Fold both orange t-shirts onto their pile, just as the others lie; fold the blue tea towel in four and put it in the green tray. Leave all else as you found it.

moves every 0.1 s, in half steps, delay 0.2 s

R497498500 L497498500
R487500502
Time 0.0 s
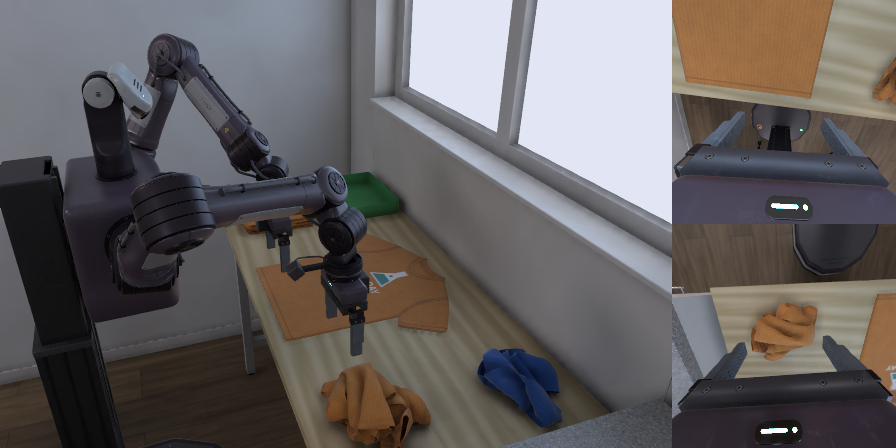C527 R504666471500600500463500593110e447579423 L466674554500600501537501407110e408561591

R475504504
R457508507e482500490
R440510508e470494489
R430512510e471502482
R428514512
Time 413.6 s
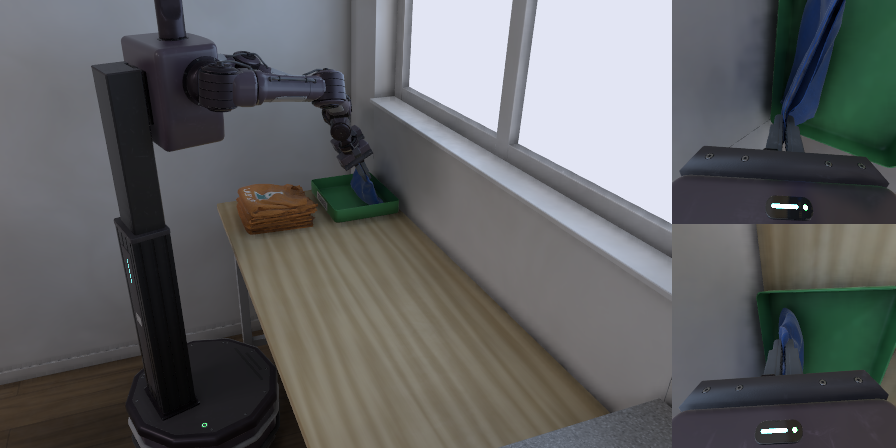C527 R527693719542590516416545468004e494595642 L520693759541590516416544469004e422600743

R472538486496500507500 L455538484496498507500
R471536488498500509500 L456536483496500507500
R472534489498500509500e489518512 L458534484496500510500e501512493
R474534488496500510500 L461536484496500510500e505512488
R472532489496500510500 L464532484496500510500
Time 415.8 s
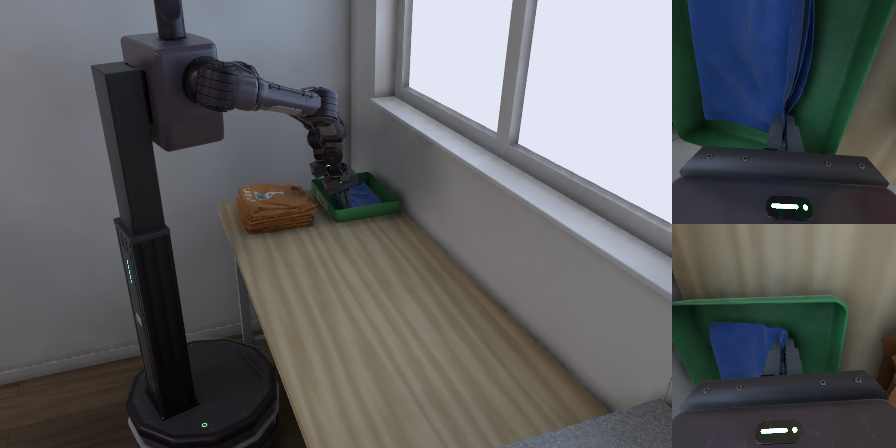C527 R511715712523597508409524465012e490606644 L498715750522597509409524466004e418607744

R491494495498500509500 L490494496498500509500
R485494492497500513500 L485494492495500512500
R481496488495500514500 L477494490495500514500
R477494490494500513500 L475494489495500514500
R481492491495500512500 L480492493495500512500
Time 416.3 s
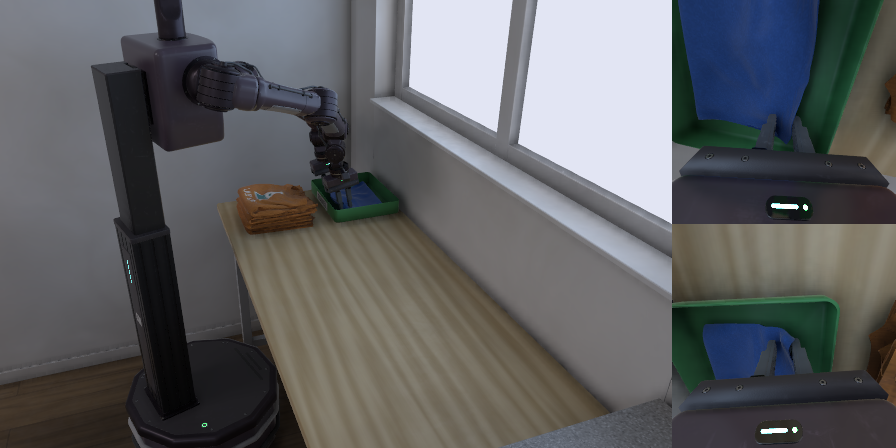C527 R508714711513599505407514465021e489606645 L495714749513599505407514465022e421607741

R488482495498500509500 L486480495498500509500
R495466496 L491464498
R497452497500500500510 L497452497500500500510
R498446499501500496500 L497448497500500497500
R501444498501500493526e512466495 L498442499502498494525
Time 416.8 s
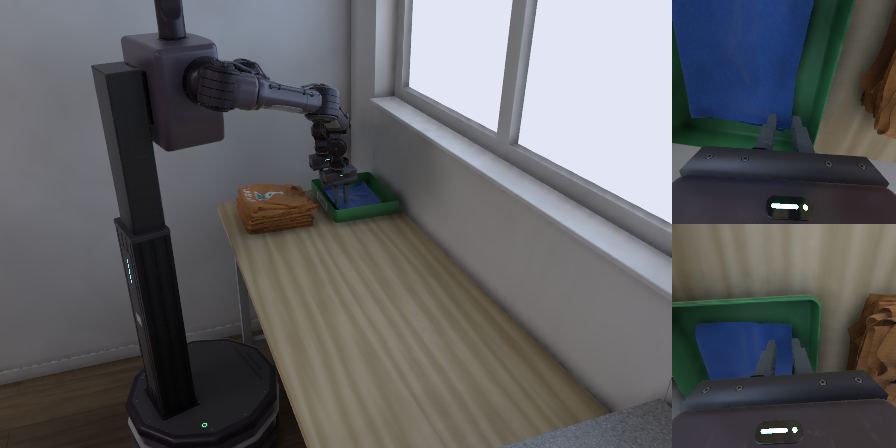C527 R505708711507600503407507465021e491602644 L493708748507600503407507465022e422603742

R504440501501500493500 L502438501502500494500
R509432502504500493540 L506432502502500491540
R513428503504500493500 L510428504502500491500
R514432502501500493519 L511432502502500494526
R509446502502500494500 L510444501502500494500
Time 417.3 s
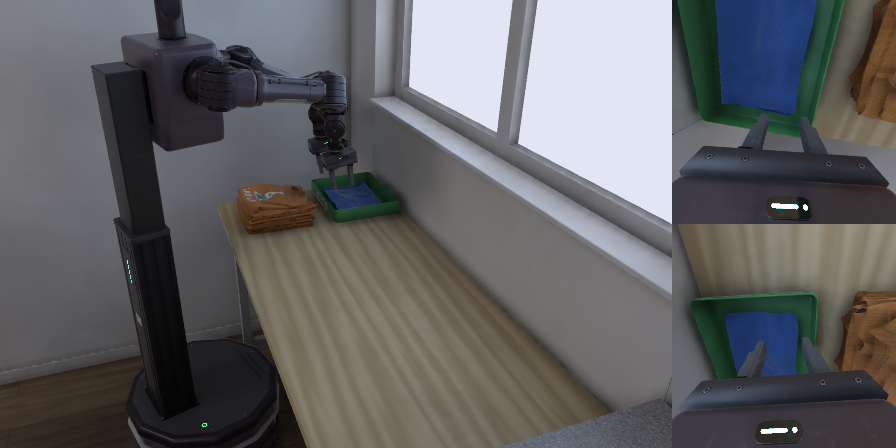C527 R507692711513599505407514465058e495594640 L494692749513599505407514465052e417595750

R504464501 L504464501e506478500
R501484498
L498496499
hold
hold
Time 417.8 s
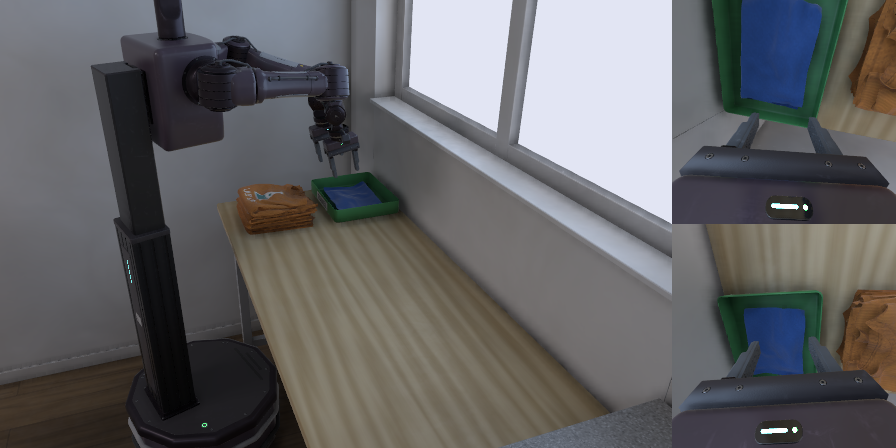C527 R509682712516598507408517465070e497588638 L496682750516599507408517465070e415588753

R495484496500500497505 L493482496500500497504
R492466491501500496514 L488466495501500496514
R486448485501500496500 L480450496502500494500
R482440481501500493523 L474440490502500494522
R476438479501500493500 L470436489502500494500
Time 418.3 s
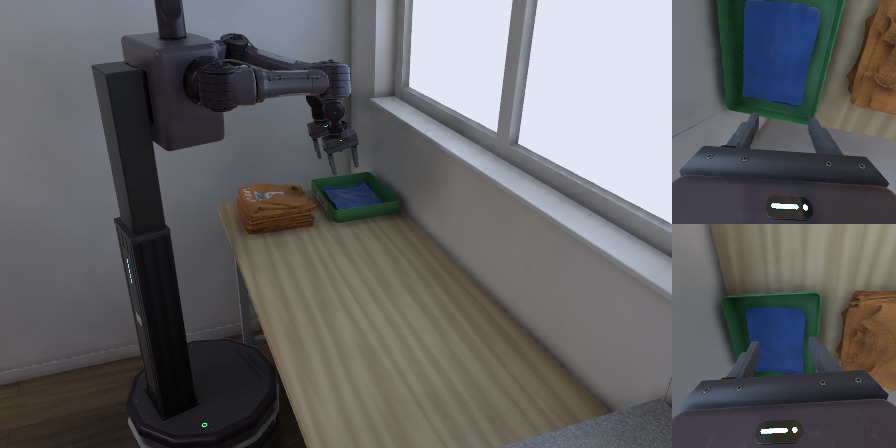C527 R508676710518598507408520465070e498585635 L494676749519598507408520465084e411585757

R472442478502500494520e501436490 L467440489501500493505
R470446476502500491500e497424492 L462446488502500491500
R467448474504500490505e492432493 L458450487502500491505
R460452470502500491500e491436489 L452452485502500491500
R454454468502500491505e488442492 L446454482504500493505
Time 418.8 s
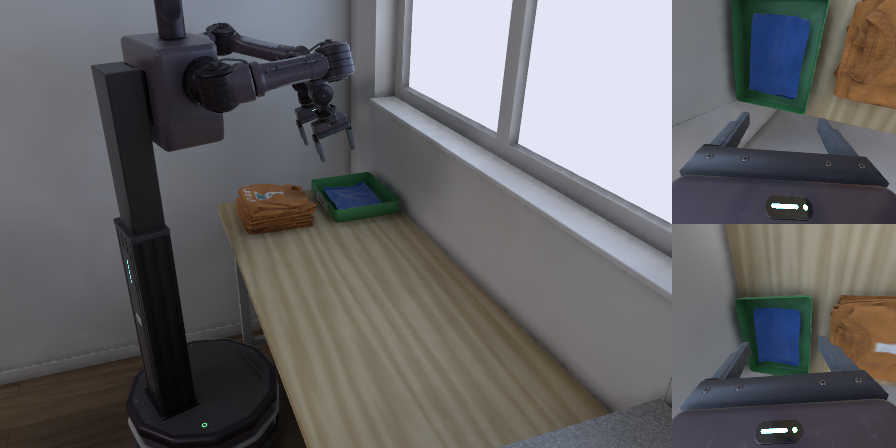C527 R501661705526596510410528466103e499569631 L485661747526596509410528466103e399578765

R448458465504500490500e485442492 L445456481505500491500
R447460464504500490500e479440500 L443460480504500490500
R454470470501500493500e482454503 L451470480502500491500
R465480480501500496500e483468504 L462482485501500496500
R482490487e490482502 L483490493
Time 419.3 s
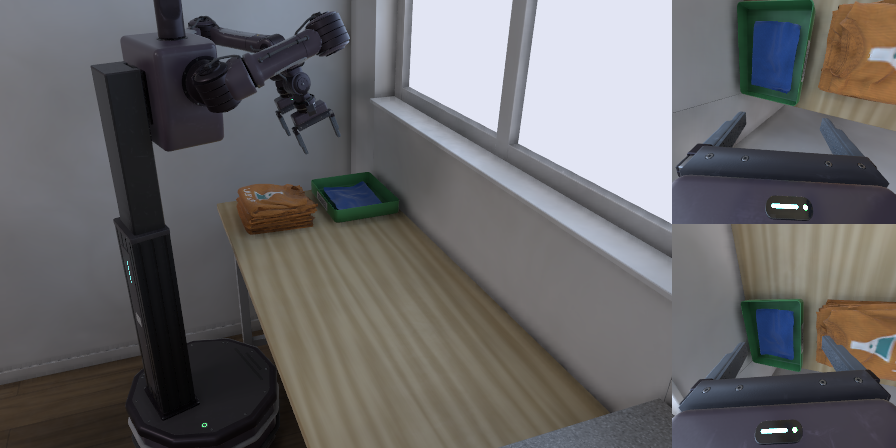C527 R488650696535593513413537467108e494553629 L470650742535593513413537467108e384574770

L495496496
hold
hold
hold
L497498497
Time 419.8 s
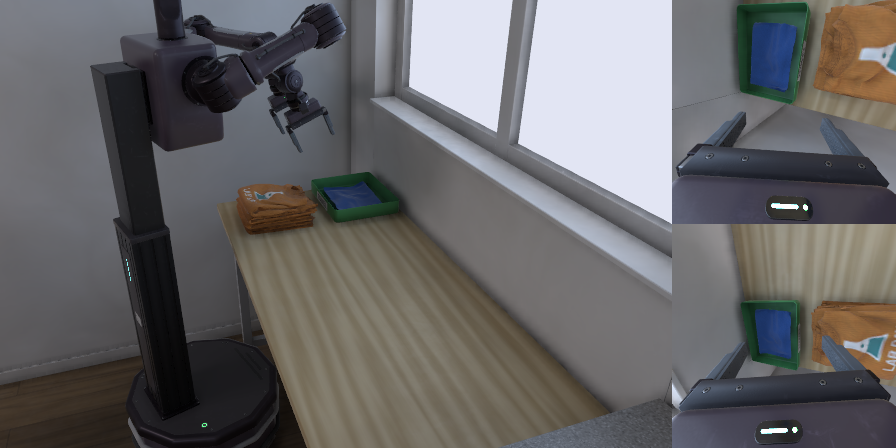C527 R486649695535593513413537467108e493550629 L468649741535593513413537467108e382574771

hold
hold
hold
hold
hold
hold
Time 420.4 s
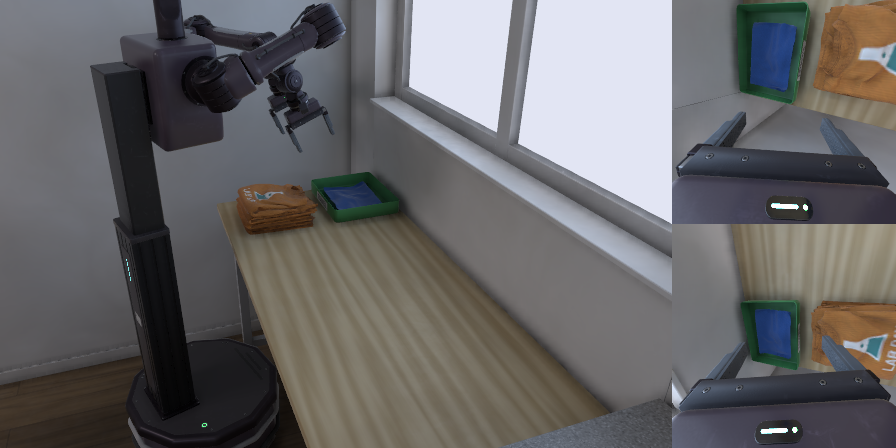C527 R486649695535593513413537467108e493550629 L468649741535593513413537467108e382574771

hold
hold
hold
hold
hold
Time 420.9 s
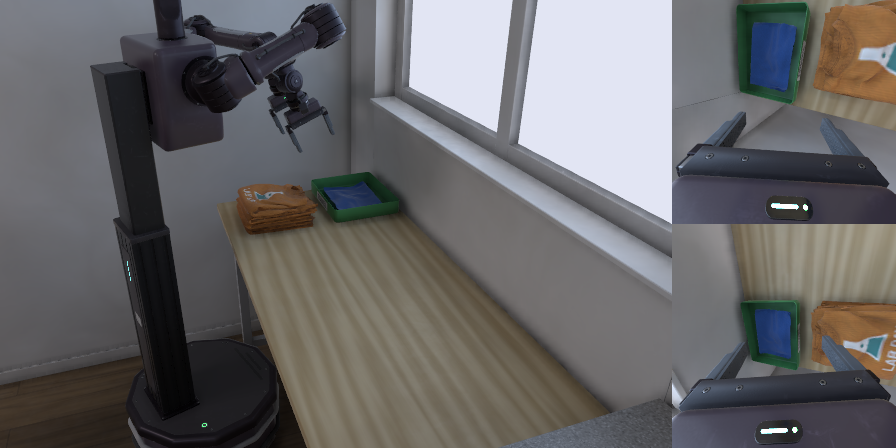C527 R486649695535593513413538467108e493550629 L468649741535593513413537467108e382574771

hold
hold
hold
hold
hold
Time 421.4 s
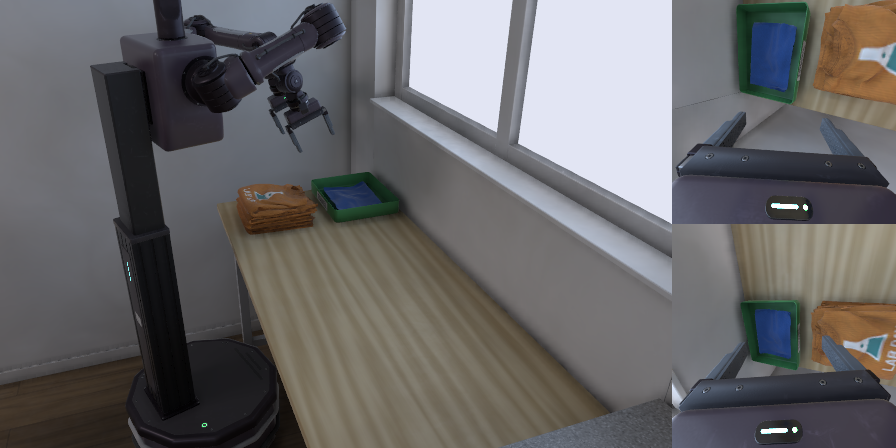C527 R486649695535593513413537467108e493550629 L468649741535593513413537467108e382574771

done
